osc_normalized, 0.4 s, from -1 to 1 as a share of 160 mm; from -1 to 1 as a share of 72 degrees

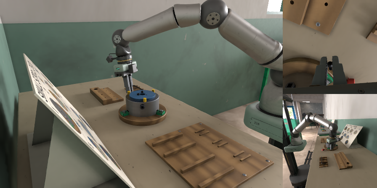R 535 -387 60, -6 14 -99, -87 -50 -1, 9. Camera 905 367 348, -47 -82 -35, -86 50 -2

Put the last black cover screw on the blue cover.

[-0.024, 0.397, 0.383, -0.069, -0.102, 0.260, 1.00]
